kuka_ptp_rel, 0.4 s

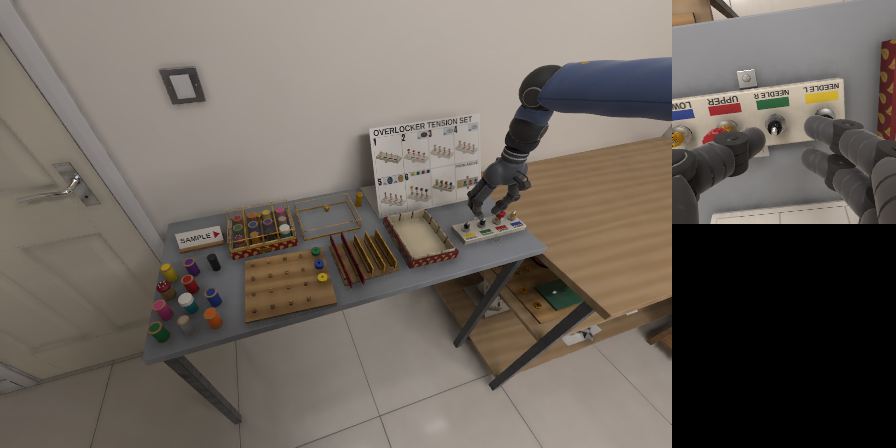R joints 111 47 -122 92 -73 13 33, 819 -416 100, 0 0 -100, -18 98 0, 31, tips 0 -28 176, 15 26 178, -15 26 178. Torso joints 655. Base. Head 4 43. Camera 139 0 655, 72 6 -69, 7 -100 0

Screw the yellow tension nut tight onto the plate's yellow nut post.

PTP_REL {A1 0.85, A2 -2.80, A3 0.57, A4 9.14, A5 1.68, A6 -1.47, A7 -13.43}
GRIP(31.9)
